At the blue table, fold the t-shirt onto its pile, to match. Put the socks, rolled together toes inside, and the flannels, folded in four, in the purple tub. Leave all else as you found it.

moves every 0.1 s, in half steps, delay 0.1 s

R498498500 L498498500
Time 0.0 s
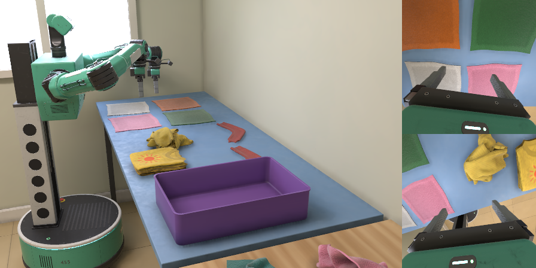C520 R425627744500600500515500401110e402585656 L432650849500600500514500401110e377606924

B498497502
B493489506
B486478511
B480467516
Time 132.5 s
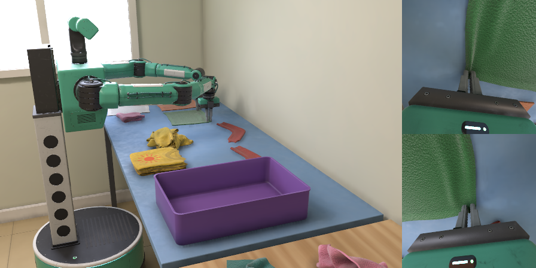C520 R508684808500600500596500528008e474622722 L493685861501600500404501472006e402623883

hold
R499506496
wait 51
R502492500500500498500 L500494502
R507478504501500496500 L503478505502500499500
R512462509501500496500 L508464508503498497500
R516452512501498494500 L512454511503498495495
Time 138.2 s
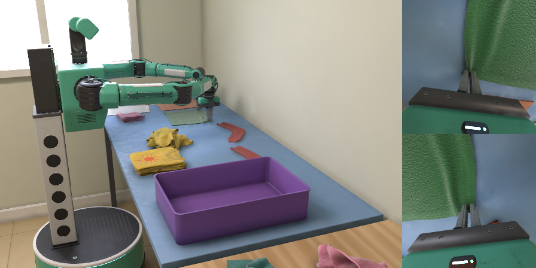C520 R509682810501600501596498528008e473619724 L494682862501600501404501472005e402621884

R519454515501498494500 L518452512501498494500
R525458516502498492500 L521456513501498494500
R533462518502498492500 L527462515504498493500
R535468519502498490500 L531466518504498491500
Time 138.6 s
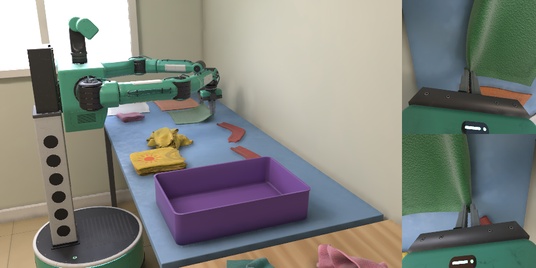C520 R514672814506600502595493529008e471615729 L498673865506600502405506470003e404618882

R539472520505498489500 L535470519504498491500e521484482
R542476522505498489500 L537474519505498489500e521484482
R542480522503498488500 L539480520505498489500
R539486520503496488500 L539486520503496488500
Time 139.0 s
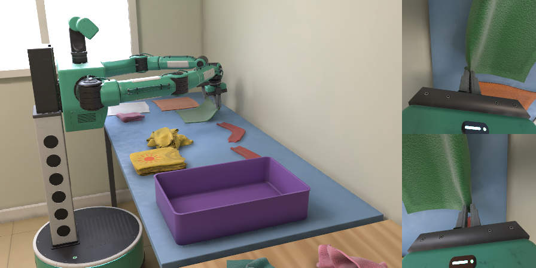C520 R524667819513599504594486531008e467612738 L507667870513599505406514469003e407614880

R537490517502498490500 L535488517502496490500
R530494511504498493500 L528492513504498493500
R513496505 L515494506
R501496496500500498500
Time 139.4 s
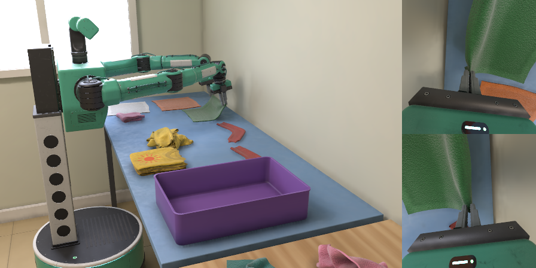C520 R532665823519598507592480532008e460612748 L514665874518598507407520468003e410614877

hold
R495498495
hold
hold
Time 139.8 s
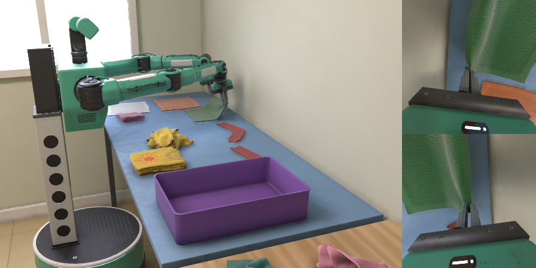C520 R532665823519598507592479532008e460612749 L514665874519598507407520468003e410614877

hold
hold
R487494495501500496500 L488494497501500496500
R475492492501500494500 L478492497501500494500
R470490489503500495500e534490444 L472490495502500492500
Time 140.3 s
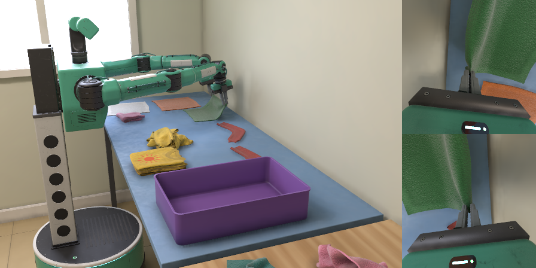C520 R531665823521597507592478532008e464611742 L513665874520598508408522468003e407614880

R467490490503502495500e525490457 L469490493502500492500
R465492490504502493500e523496462 L466492494502502492500
R461496491504500493500e520500460 L465494494504502491500
R460498488504500491500e520500461 L461496491504502491500
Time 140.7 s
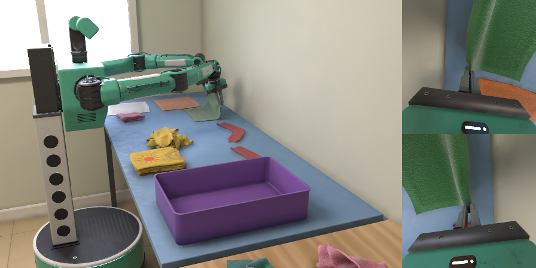C520 R523663822527596509591472531008e471609731 L506664873526596509409528469003e398615887

R460496486504500491500e516494467 L460494488505500489500
R459500484504500491500 L458502486503500488500
R459502484505502489500 L461506484503502488500
R459508484503502488500 L461510484505500487500
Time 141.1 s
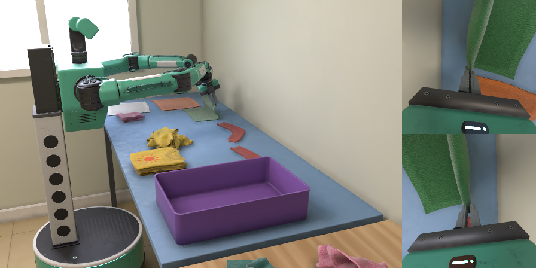C520 R515663819534593512589464529008e474607721 L497664871534593511412536471003e388616894

R457516481503500488500 L459516484505500487500e460506521
R459522484505498489500 L463520485505500489500
R463526483505500489500 L464524485505500489500
R466526486505500489500 L468526488505500489500
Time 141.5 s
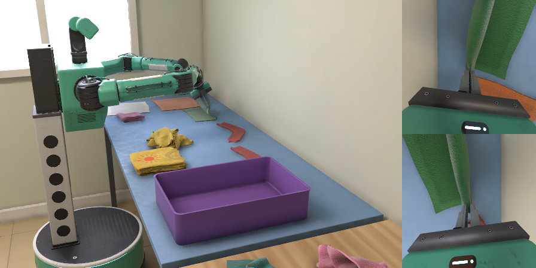C520 R506667816542589515585455528008e476608716 L489668867543589515415545472003e379618898

R470526487503500488500 L470524489504500491500
R474524490502500490500 L474524490502500490500
R476526490502500492500 L478526491502500490500
R480526491504500493500e501506496 L481526491504500493500
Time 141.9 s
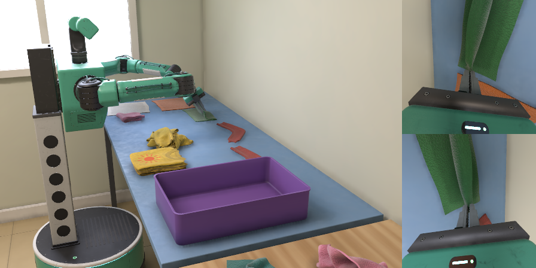C520 R500674814549585517581448527005e477611714 L483674866550585517419552473003e373621900

R483524492504500493500 L483524494504500493500
R485522492501500494500 L485520494
R487520493501500496500 L487516493501500494500
R493510496 L493508494
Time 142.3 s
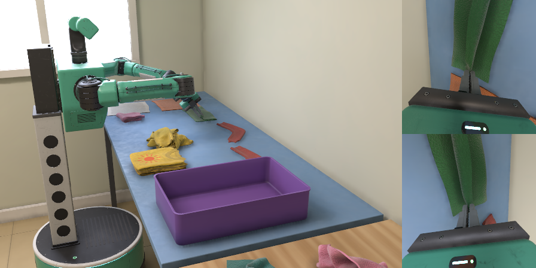C520 R496679813553582518578443526005e477612713 L480679864553583518422556474003e370624901

R497502497500500498500
hold
hold
hold
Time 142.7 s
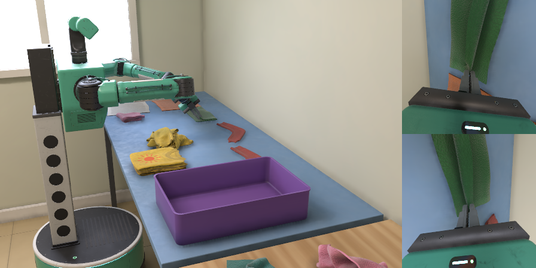C520 R495680812554582519578443526005e477612713 L479680864554582518422557474003e369624901

R500494498500500500513 L499496498502500500515
R500494498500500500531 L498494500502500500532
R499494498 L500494500
R499494498 L500492498
R499492498 L499492498
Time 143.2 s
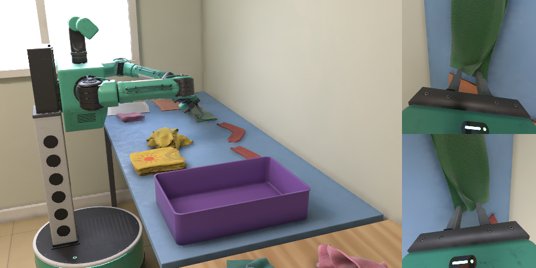C520 R495680812554582519578443526036e477612713 L479680864554582519422557475035e369624901

R499492498 L497492497
R489494493499500504500 L489492495499500504500
R478492491498500510500 L480492491496500509500
R474488490497500512500 L474488488495500511500
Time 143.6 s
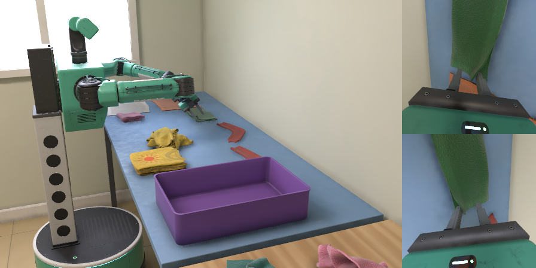C520 R494679812552583518579445526036e477611713 L478679864552583518421555474035e369623901

R474484488495500511500 L474484488498500510500
R476480488495500511500 L476478490498500510500
R476476490498500510500 L476474490495500511500
R474470490498500510500 L474468488495500511500
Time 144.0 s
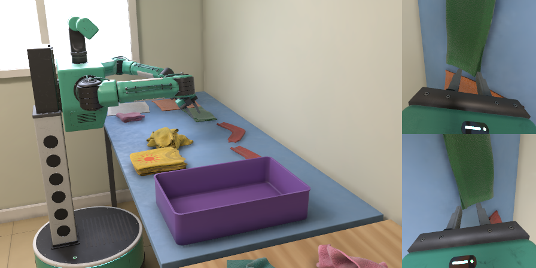C520 R489675810545588516583452527036e477609711 L472675862546588516417548473035e368620902

R476466490496500509500 L476468488497500512500e502480500
R485478492496500507500 L485478492e502486500
L495490497500500502500e502492500
R499500498 Le504500499
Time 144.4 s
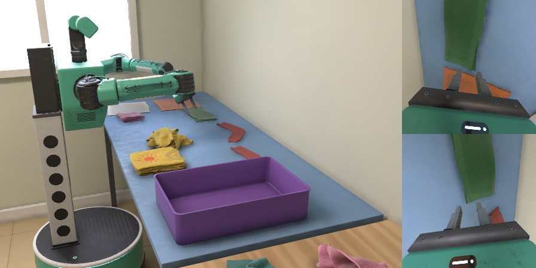C520 R485670809540591514586458529036e477607711 L468670860540590514414543472035e367617902

hold
hold
hold
R499492498e500490502 L499490498e502494499
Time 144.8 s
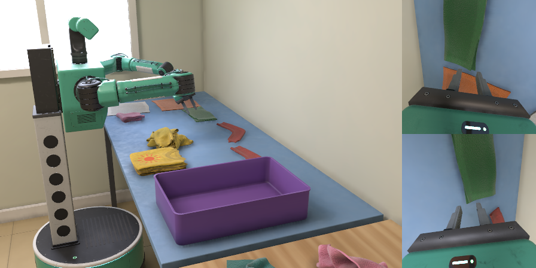C520 R485670809540591514586458529036e477607711 L469670860540591514414542472035e367617902

R500478498e500476502 L499478498e502480499
R499462498e500464502 L499462498e502464499
R497452497e500456502 L499452498e502456499
R499442498e500450500 L499442498e502452499
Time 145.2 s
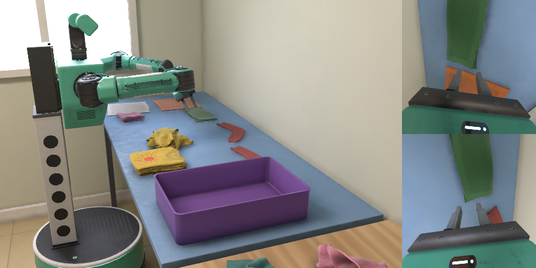C520 R485664809540591514586458529036e477599711 L469664860540591514414542472035e367610902

R499442498e500452500 L499442498e502452499
R499448498e500456502 L500448498e502454499
R500452498e500458502 L499452498e502456499
R500454498e500458502 L499452498e502456499
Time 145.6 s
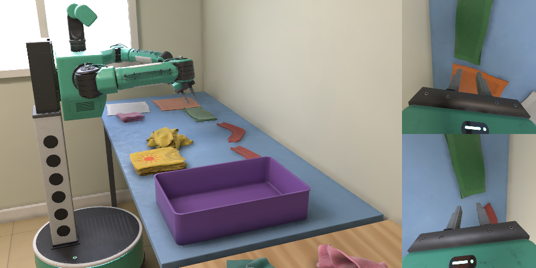C520 R485652809540591514586458529036e477589711 L469652861540591514414542472035e367600902

R499454498e500458502 L499452498e502456499
R499458498e500460502 L499458498e504458499
R499470498e500470502 L499470498e502468499
R499486498e500486502 Le505484497
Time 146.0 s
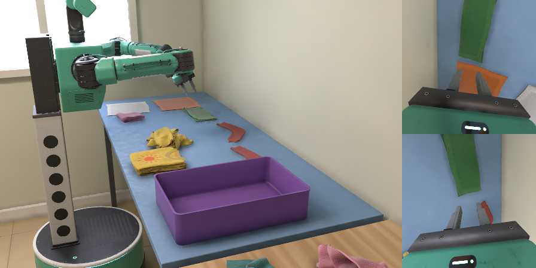C520 R485643809540591514586458529036e477580711 L469643861540591514414542472035e367591902

hold
hold
hold
hold
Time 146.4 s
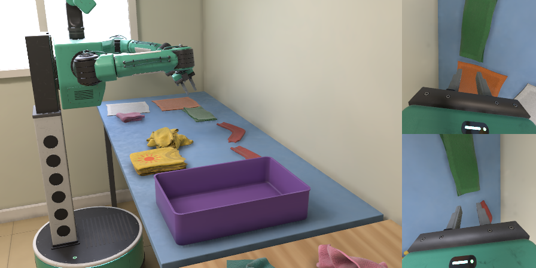C520 R485643809540591514586458529036e477579711 L469643861540591514414542472035e367590902

hold
B495496500
B487490500
B477482499
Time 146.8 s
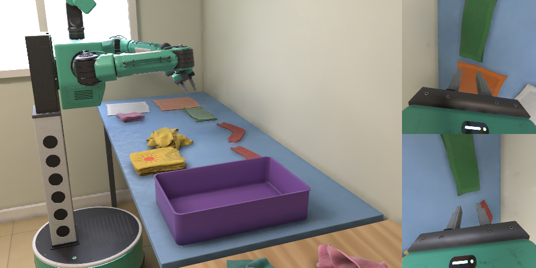C520 R484643807540591513586458529036e476579708 L467644859540591514414542471035e366590900

B468474499
B460468499
B455464499
B452462499
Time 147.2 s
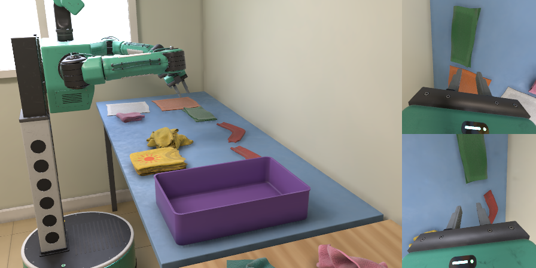C520 R472642787540591514586458528036e464579689 L456642839540591514414542472035e355590882

B451462499
B452463499
B456465499
B460468499
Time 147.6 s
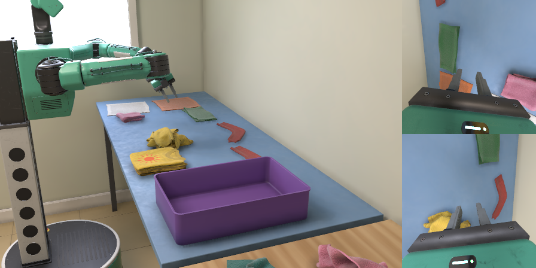C520 R458642765540591513586458528036e450579667 L442642817540591514414542472035e341590859

B467474499
B476481499
B486488500
hold
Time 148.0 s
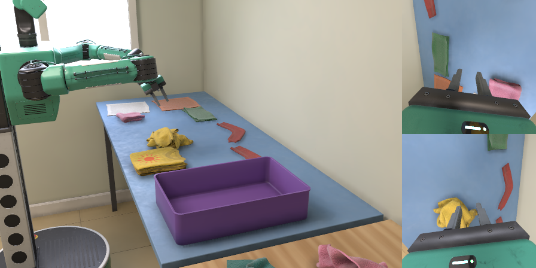C520 R450642752540591514586458528036e442579655 L434642804540591514414543472035e334590847

hold
hold
hold
hold
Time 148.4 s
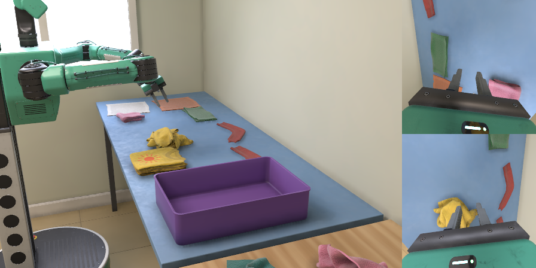C520 R451643753540591513586458528036e442579655 L435643805540591513414542472035e334590847

hold
hold
hold
hold
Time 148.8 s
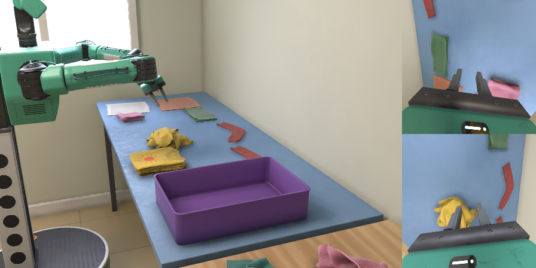C520 R451643753540591513586458528036e442579655 L435643805540591514414542472035e334590847

hold
R504502476499500506500 L502496490500500502500
R513508456497500512500 L508496485499500504500
R519514439496500516500 L511498480499500506500
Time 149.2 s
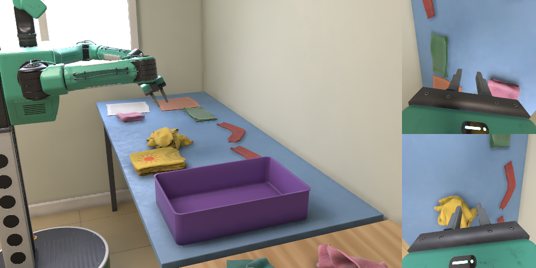C520 R452643748536592512588462528036e443580651 L435643803539591513413541472035e336590847

R521516429494498517500 L511498478498498508500
R523518421493498519500 L514498477496498507500
R524520415492500523500 L516496475496500507500
R527520414492500523500 L514498475498500510500
